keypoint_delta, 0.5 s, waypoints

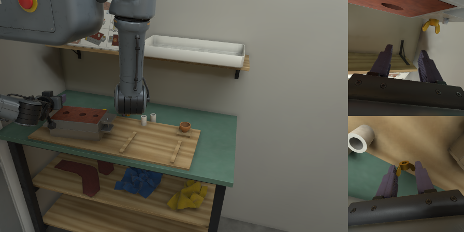R -198 587 1109, -9 98 16, -86 1 -51, 35. L -486 484 1019, -8 21 97, -100 1 -9, 51. Base. Camera 651, 3 47 88, 100 -5 0

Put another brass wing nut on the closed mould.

R514482395411435590471434628 L500500500 B500500500
